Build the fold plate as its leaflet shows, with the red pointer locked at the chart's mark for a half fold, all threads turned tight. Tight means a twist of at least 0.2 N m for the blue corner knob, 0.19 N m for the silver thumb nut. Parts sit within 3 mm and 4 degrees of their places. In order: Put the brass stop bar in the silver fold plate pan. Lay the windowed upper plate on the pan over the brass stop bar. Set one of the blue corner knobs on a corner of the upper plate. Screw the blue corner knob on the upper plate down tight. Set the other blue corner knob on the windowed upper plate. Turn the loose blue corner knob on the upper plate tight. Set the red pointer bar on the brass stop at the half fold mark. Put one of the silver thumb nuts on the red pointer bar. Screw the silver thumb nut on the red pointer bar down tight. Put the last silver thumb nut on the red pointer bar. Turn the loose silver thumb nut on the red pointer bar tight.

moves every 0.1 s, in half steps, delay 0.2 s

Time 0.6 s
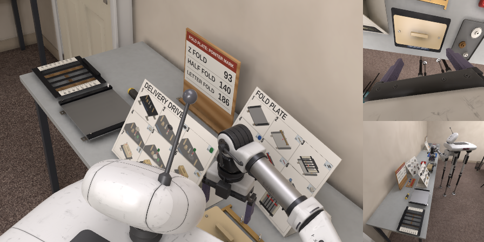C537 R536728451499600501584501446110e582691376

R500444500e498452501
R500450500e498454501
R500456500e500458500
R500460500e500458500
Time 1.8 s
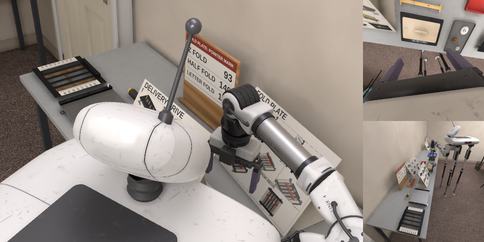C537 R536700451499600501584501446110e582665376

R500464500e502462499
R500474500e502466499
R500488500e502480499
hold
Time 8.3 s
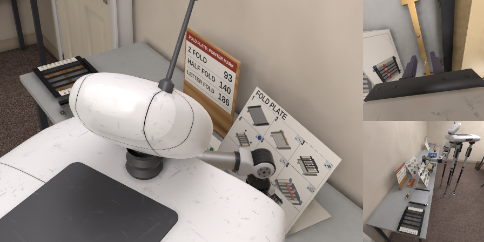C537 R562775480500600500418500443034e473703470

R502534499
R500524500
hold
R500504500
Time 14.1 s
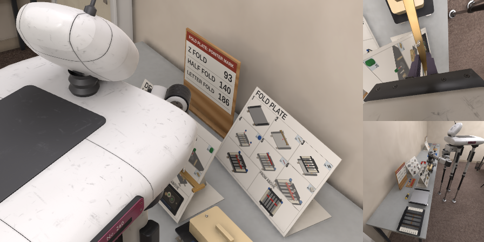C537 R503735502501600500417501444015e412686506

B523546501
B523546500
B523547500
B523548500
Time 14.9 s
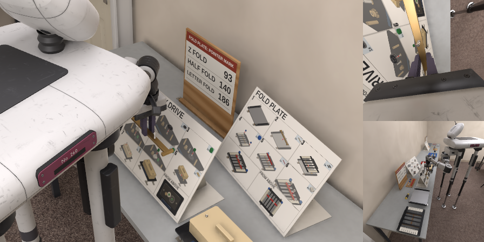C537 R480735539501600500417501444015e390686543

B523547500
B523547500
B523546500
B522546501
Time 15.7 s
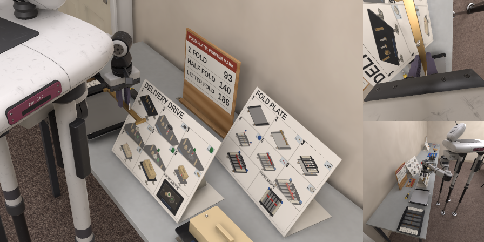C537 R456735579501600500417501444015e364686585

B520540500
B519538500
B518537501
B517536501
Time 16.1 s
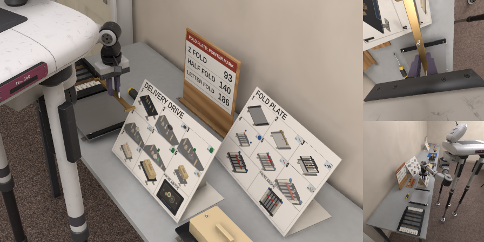C537 R447735593501600500417501444015e356686597

B517534500
B516532500
B515530500
B513528500
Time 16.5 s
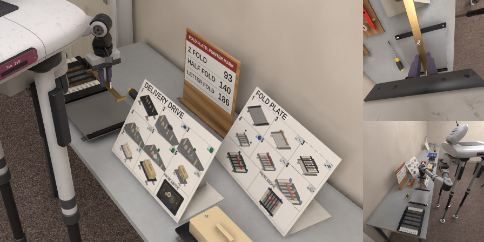C537 R437735610501600500417501444015e346686615

B512526500
B512523500
B511521500
B509519500
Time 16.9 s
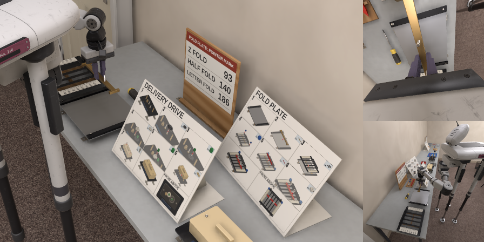C537 R430735620501600500417501444015e339686625

B508517500
B507514500
B506512500
B504509500
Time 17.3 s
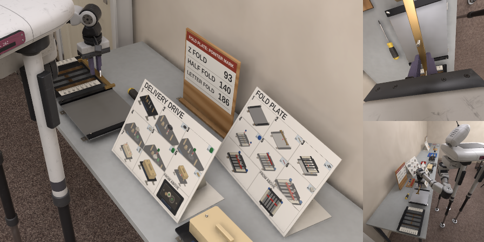C537 R426735627501600500417501444015e336686631

B503507500
B502504501
hold
hold
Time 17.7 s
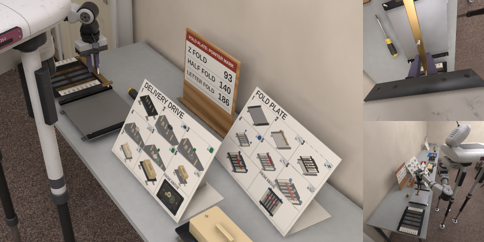C537 R424735631501600500417501444015e333686635

hold
hold
hold
R504506500
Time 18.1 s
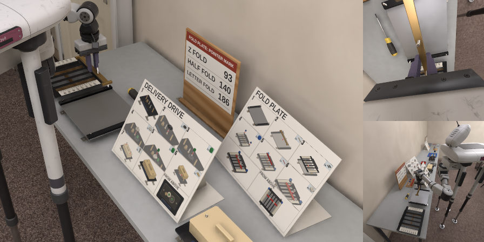C537 R423735631501600500417501444015e333686635

R508518498
R517538498
R526554498
R532566497
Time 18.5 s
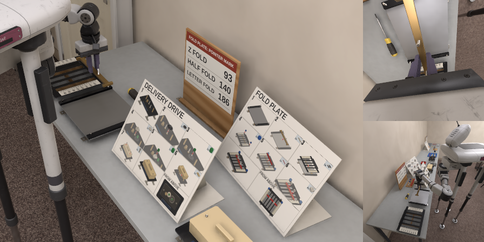C537 R424737631501600500417501444015e334687636

R532568497
R528558497500498500500
R521542498
R514526497500500500500
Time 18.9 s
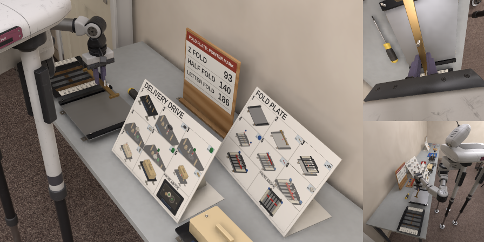C537 R430750630501600500417501444015e340693640

R508514498
R504506498
hold
hold
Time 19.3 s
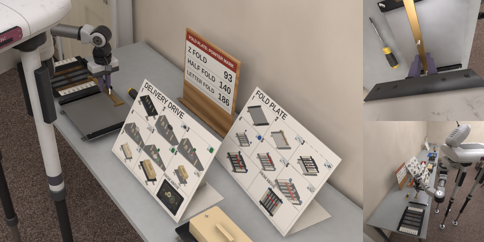C537 R434757630501600500418500443015e343696643

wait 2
R500508500
R500522500e502516499
R500540500e501530497
R498552501e503530496
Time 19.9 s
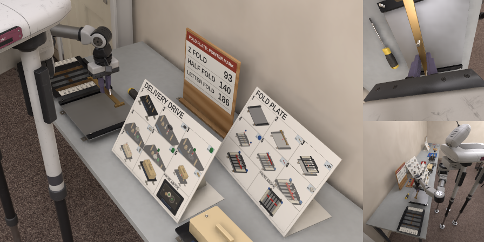C537 R434758630501600500418501443015e344696643

R498550501
R500540500
R500532500
R500528500
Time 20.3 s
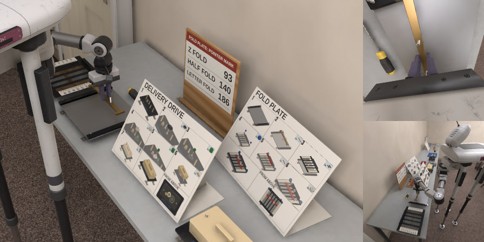C537 R434768630501600500418500443015e344702642

R500524500
R499520498
R500516500
R500514500
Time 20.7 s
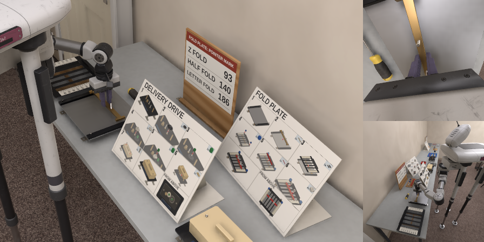C537 R434775630501600500418501443015e344705642

R500512500
R500510500
hold
R500504500
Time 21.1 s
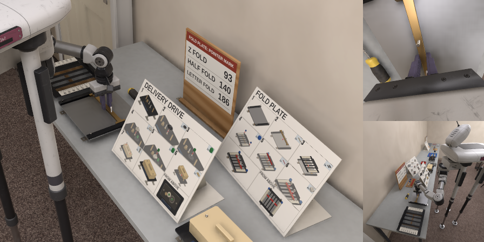C537 R434779630501600500418501443015e344707642

hold
hold
R500498500
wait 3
R500500500500500500514
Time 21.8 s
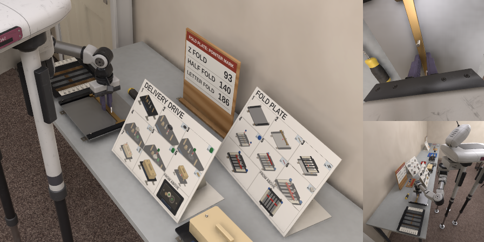C537 R434779630501600500418501443015e344707642

hold
hold
hold
hold
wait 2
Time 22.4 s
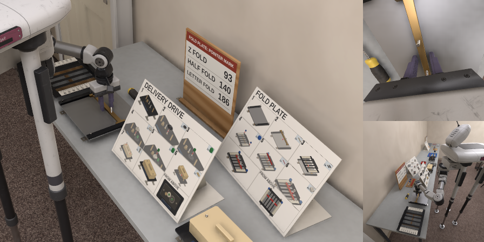C537 R434779630501600500418501443029e344707642

hold
R500492500
R500478500
R496454502500502500500
R491438509500506500540
R478446527500520500540
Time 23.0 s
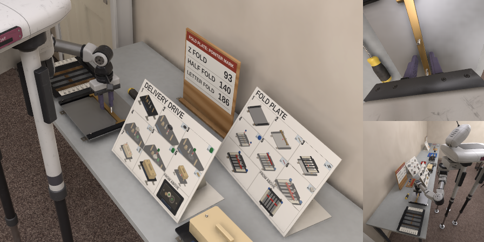C537 R434776630501600500418501443029e344706642

R463466549500534500540
R444486573500550500540
R429500592500564500532
R420506601501570502500
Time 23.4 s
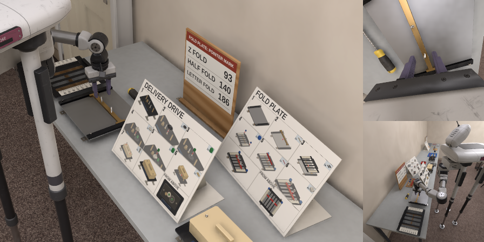C537 R428766637501600500409501459049e339698639

R418506605500574500500
R418506605500574500500
R418506605502574499500
R418504605502576499500e482498483
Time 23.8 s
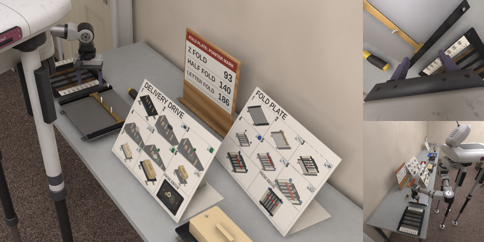C537 R410768662501600500401501515074e327692630

R419504604501574502500
R426506596501568502500
R434506585503562501500
R449504566502548499500
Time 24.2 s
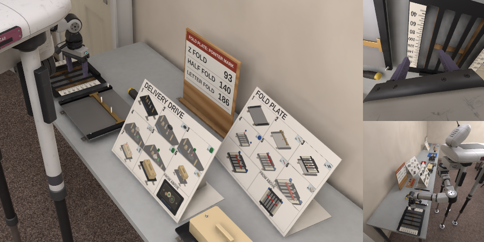C537 R396769681501600500418500557074e324691627

R463502549502536499500
R477500533500524500500
R487500518501514502500
R495500507
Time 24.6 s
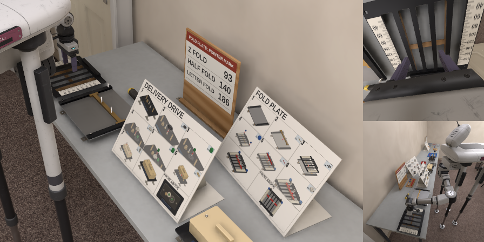C537 R386769694501600500441500580074e325692628

R499500503
hold
R500500500
hold
hold
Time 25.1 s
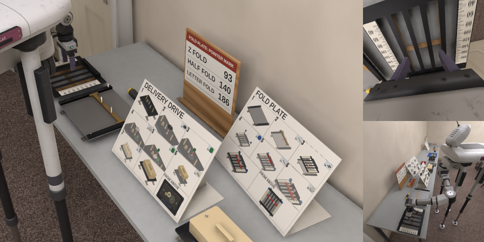C537 R384769696500600501444500583074e326692629

R500510500500500500496
R500524500
R498542501
R496552500
R497550499
R500538500
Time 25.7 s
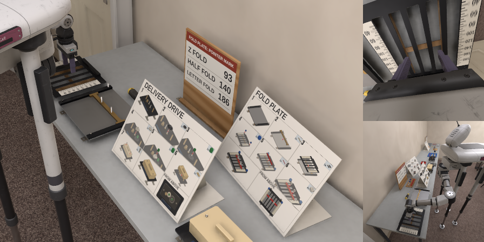C537 R384774696501600501444500583070e326694629

R499528498
R498520501
hold
R500502500
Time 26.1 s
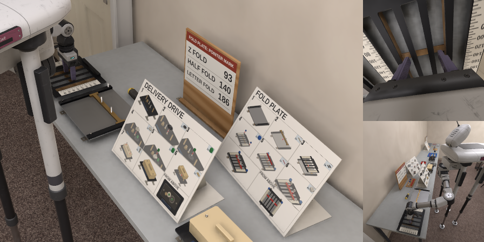C537 R384783696500600501444500583070e327699630

hold
R500500500500498500460
R500500500500498500460
R500500500500500500460
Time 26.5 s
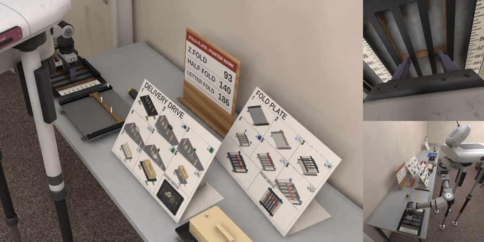C537 R384784696501600501444500583070e327699630

R500500500500502500460
R500500500500500500490
R500500500500500500490
R500500500500500500490
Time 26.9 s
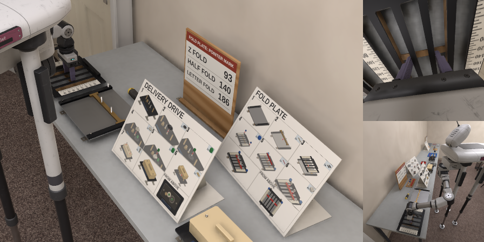C537 R384784696501600501444500583056e327699630

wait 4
R500490500
R500476500
R500452500
R502432499
R508426489e492472493
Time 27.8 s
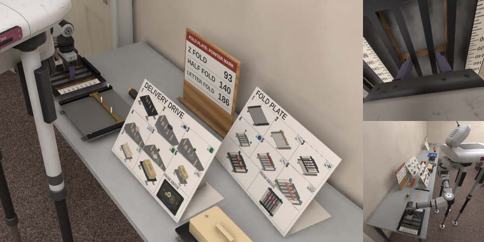C537 R384781696500600500443500582056e327698630

R518436474e487472489
R533460451
R547482430
R563492410
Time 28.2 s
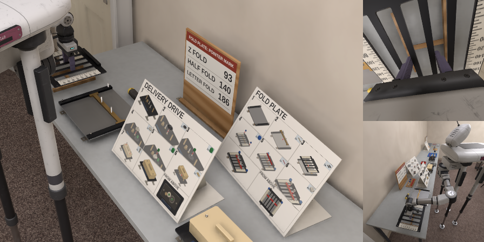C537 R387768690500600501443499582056e324691627

R573498395
R579498385
R582498382e510508510
R584498381e520512521
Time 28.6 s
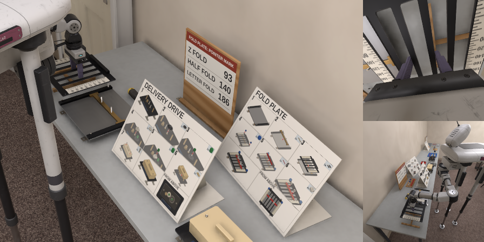C537 R399767672500600501443499582056e323689626

R582498382
R579498385
R574500393
R562500408
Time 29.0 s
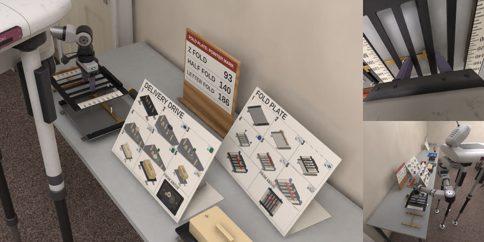C537 R416767647500600501443499582056e327690630

R550502428
R534514453
R521524471
R509522486
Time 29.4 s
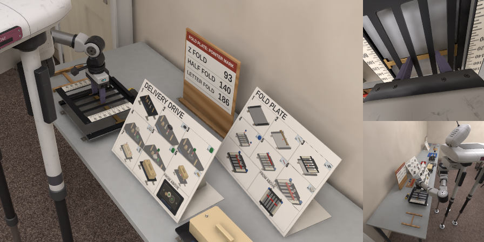C537 R428768629501600500443500582056e338693639

R503514496
R500506500500500500500
hold
hold
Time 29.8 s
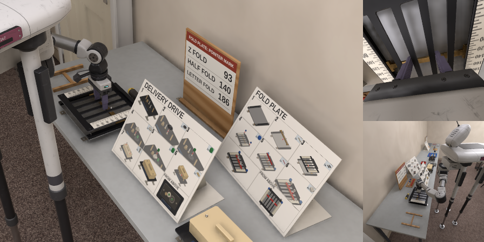C537 R429773627501600500443501582056e341696641

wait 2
R500498500
R500504500
R500508500
R500508500
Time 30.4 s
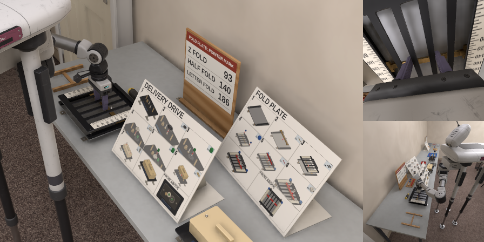C537 R429774627501600500443500582056e341697641

R500506500
R500506500
R500506500
R500508500e496512497
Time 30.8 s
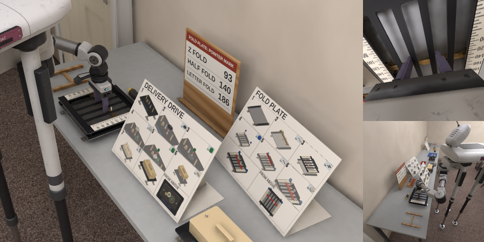C537 R429776627501600500443501582056e341698641

R500508500
R500506500
R500506500
R500506500
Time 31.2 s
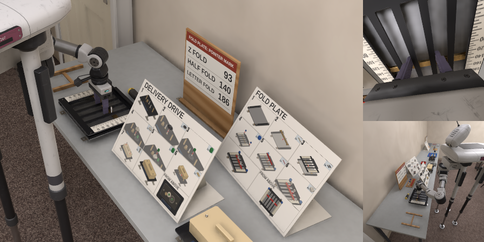C537 R429778627501600500443501582056e341700641

R500504500
R499502498500500500500
R500496500
hold
hold
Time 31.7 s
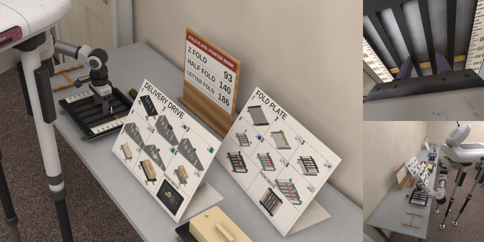C537 R430779627501600500443501582056e341700641

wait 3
R499500498500500500510
hold
hold
R500500500
hold
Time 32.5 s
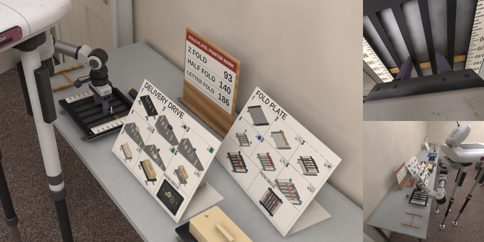C537 R429779627501600500443501582056e341700641

hold
hold
hold
R500488500
R500472500
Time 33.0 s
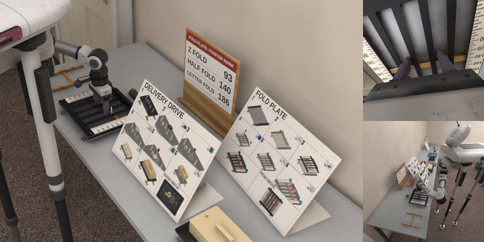C537 R429779627501600500443500582066e342700641

R504448498
R510434497500502500470
R532444492500508500500
R560464486500514500500
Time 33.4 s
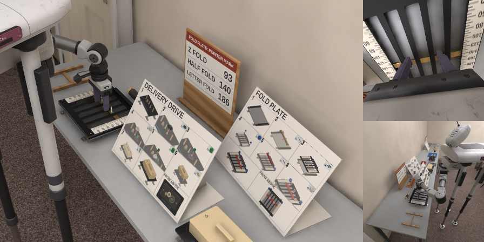C537 R430771627501600500443500582066e341697641

R592486478500520500500
R615502473500526500500
R628508468500528500500
R632508466500530500500e652520535
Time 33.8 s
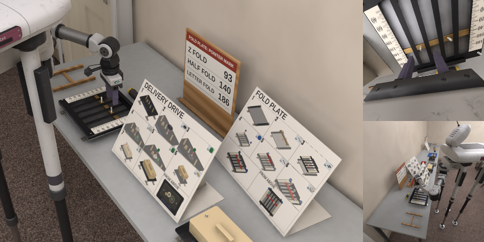C537 R444765623501600500453500588041e354694648

R633508465500530500500e651522519
R633508465500530500500
R634508467499530498500
R633508465499530498500
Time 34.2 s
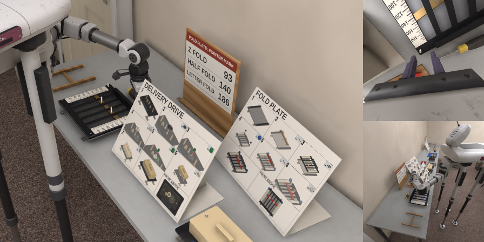C537 R471767616500600500473500596036e387698655

R633508468499530498500
R631508469501530497500
R623508471501528497500
R612506472500526500500
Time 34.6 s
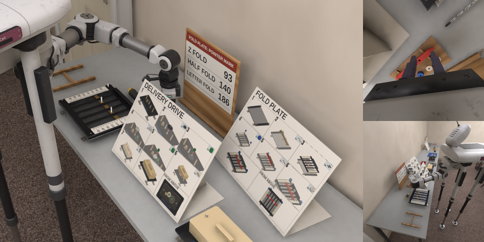C537 R502769607500600500497500600036e423699649

R588504478500520500500
R565504486501514497500
R540502495501510497500
R526502498
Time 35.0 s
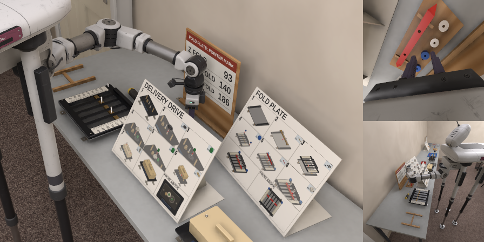C537 R520770602499600500511500599036e438700642

hold
R504500500
hold
hold
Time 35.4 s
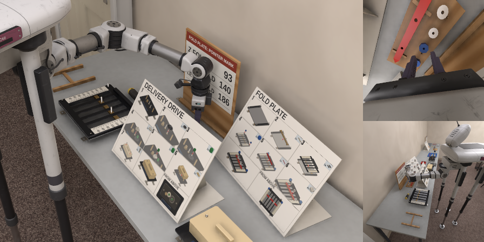C537 R525770601500600500515500599036e443700638

R500500500500502500500
hold
hold
R498510501500504500500
R495520503500508500500
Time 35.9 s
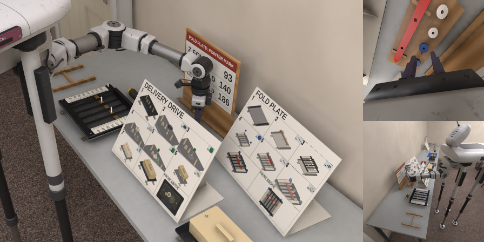C537 R525770601500600500516500599036e443700638

R493532504500514500500
R491540505500518500500
R493540504500516500500
R496534502
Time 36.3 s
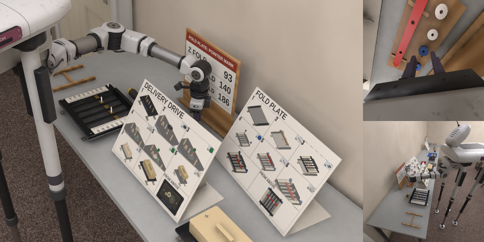C537 R524775602500600500523500597036e442701639

R498524501500504500500
R498516501
R500508500
hold
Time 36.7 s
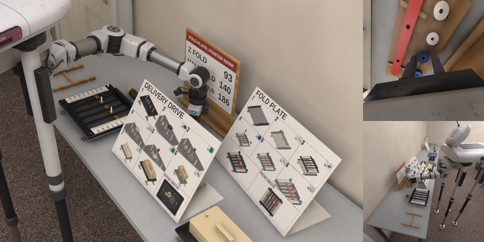C537 R523781602500600500529500596036e442705639

hold
R500498500499500498464
hold
R500500500
